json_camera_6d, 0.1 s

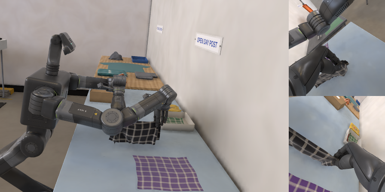R 68 149 1420, -9 96 26, -10 -26 96, 0, tips 17 38 125, 23 51 126, 4 47 125, -13 47 122, -27 49 109. L -159 134 1392, -9 96 25, -10 -26 96, 0, tips 14 -36 125, 21 -50 126, 4 -52 126, -13 -47 122, -27 -49 109. Base. Camera 674, 10 -96 -28
{"right": {"position": [0.068, 0.149, 1.420], "rotation": [-0.991, -0.065, -0.119, -0.098, -0.265, 0.959], "gripper": 0.000, "thumb": [0.017, 0.038, 0.125], "index": [0.023, 0.051, 0.126], "middle": [0.004, 0.047, 0.125], "ring": [-0.013, 0.047, 0.122], "little": [-0.027, 0.049, 0.109]}, "left": {"position": [-0.159, 0.134, 1.392], "rotation": [-0.991, -0.065, -0.119, -0.099, -0.257, 0.961], "gripper": 0.000, "thumb": [0.014, -0.036, 0.125], "index": [0.021, -0.050, 0.126], "middle": [0.004, -0.052, 0.126], "ring": [-0.013, -0.047, 0.122], "little": [-0.027, -0.049, 0.109]}, "base": [0.000, 0.000, 0.000]}

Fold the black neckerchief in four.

{"right": {"position": [0.065, 0.162, 1.445], "rotation": [-0.991, -0.066, -0.119, -0.102, -0.223, 0.970], "gripper": 0.000, "thumb": [0.017, 0.057, 0.118], "index": [0.020, 0.039, 0.121], "middle": [0.005, 0.042, 0.123], "ring": [-0.013, 0.048, 0.122], "little": [-0.028, 0.049, 0.109]}, "left": {"position": [-0.164, 0.147, 1.417], "rotation": [-0.991, -0.066, -0.119, -0.104, -0.207, 0.973], "gripper": 0.000, "thumb": [0.017, -0.055, 0.118], "index": [0.020, -0.039, 0.121], "middle": [0.004, -0.047, 0.123], "ring": [-0.013, -0.047, 0.122], "little": [-0.027, -0.050, 0.109]}, "base": [0.000, 0.000, 0.000]}
